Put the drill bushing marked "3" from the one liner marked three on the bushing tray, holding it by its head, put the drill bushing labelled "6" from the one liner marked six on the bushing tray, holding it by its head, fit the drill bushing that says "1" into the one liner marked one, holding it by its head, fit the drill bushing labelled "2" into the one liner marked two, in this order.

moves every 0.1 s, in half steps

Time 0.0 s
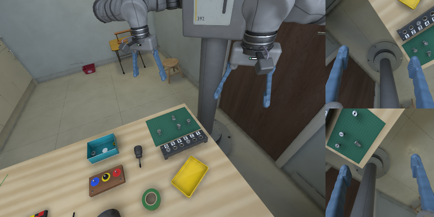C543 R474584391500600500409500541124e425527458 L549582338500600500409500541124e632531344

L500500500500500500460
L491508499500500500460
L480518499498500501460
L458538497494502502500
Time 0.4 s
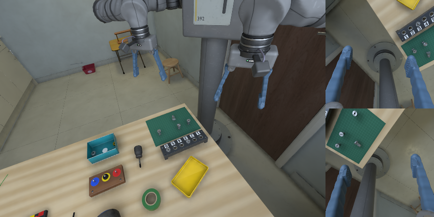C543 R474584391500600500409500541124e425527458 L547584338500600500409500541098e630532344

L438558494491502504460
L422574491489502506460
L413580490489502506460
L411584491489502506460
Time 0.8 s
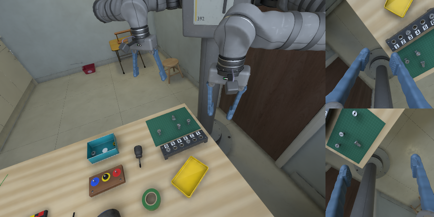C543 R474584391500600500409500541124e425527458 L534596337497600494409500542038e620540343

L409584492488502507478e424570509
L409584492488502507500
L409584492488502507500
L415586491488502507500
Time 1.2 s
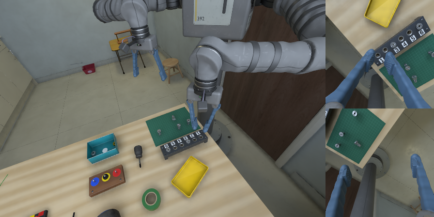C543 R474584391500600500409500541124e425527458 L518611335495599488410500543021e606551345

L422590493488502507500
L440584495488502507500
L463570497
L482546498493502505500
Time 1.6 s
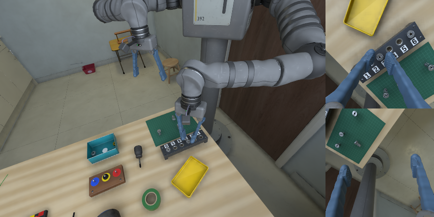C543 R474584391500600500409500541124e425527458 L508625334492598483410500544021e597561349

L493524498
hold
hold
hold
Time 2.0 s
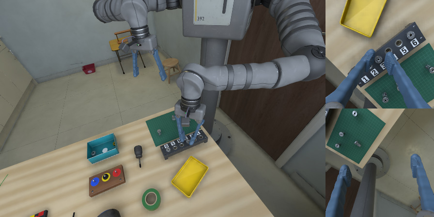C543 R474584391500600500409500541124e425527458 L508627334491598482411500545021e597563350

L500514500
L500528500
L500532500
L500524500
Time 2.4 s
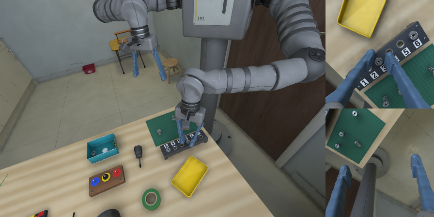C543 R474584391500600500409500541124e425527458 L508631334491598482411500545021e597564351

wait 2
L500502500500500500490
L500502500500500500490
L500502500500500500490
hold
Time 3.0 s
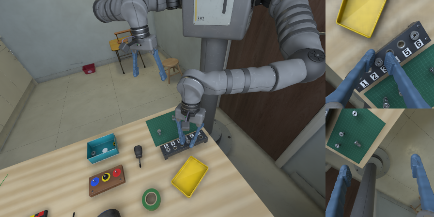C543 R474584391500600500409500541124e425527458 L508632334491598481411500545018e597565351

hold
hold
L500502500
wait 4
L500490500
L500476500
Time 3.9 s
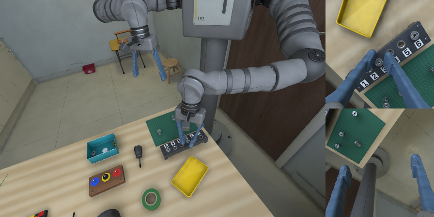C543 R474584391500600500409500541124e425527458 L508631334491598482411500545017e597565351

L500460500
L499452496
L496456478
L492464452
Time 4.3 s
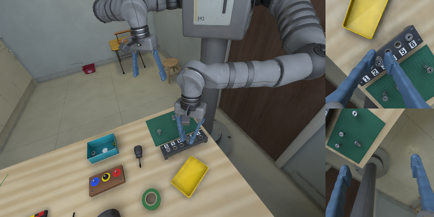C543 R474584391500600500409500541124e425527458 L507623332490598481411500545017e597561349

L486480424
L481492400
L481500387
L482506385
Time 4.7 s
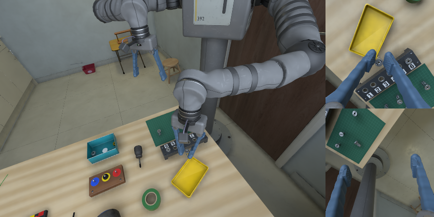C543 R474584391500600500409500541124e425527458 L504622315491598483411500545017e591558349

L482514389
L482524402
L489534431
L494536462
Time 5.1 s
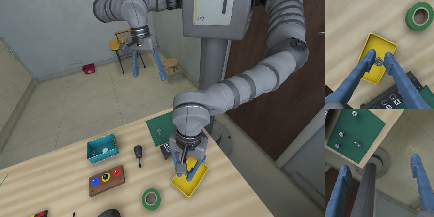C543 R474584391500600500409500541124e425527458 L502626300491598483411500545017e581556352

L498526484
hold
hold
hold
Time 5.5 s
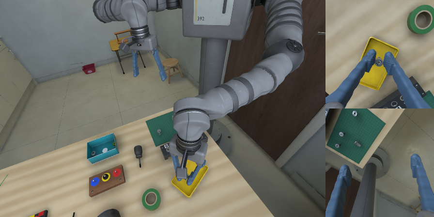C543 R474584391500600500409500541124e425527458 L501629298490598481411500545017e579558353

L502514499
L502526499
L500530500
L498524501500500500510
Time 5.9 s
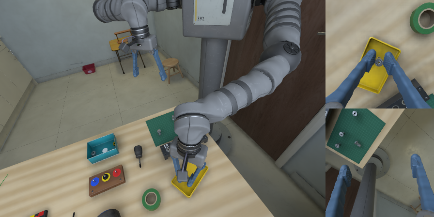C543 R474584391500600500409500541124e425527458 L501633298491598482411500545017e578559354

L500514500
hold
L500502500
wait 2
L500484500
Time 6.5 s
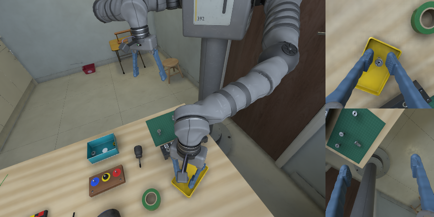C543 R474584391500600500409500541124e425527458 L501634298491598482411500545027e578560354

L498468505500500500494
L487456527505500496500
L476458554512500493500
L461472583518500491500
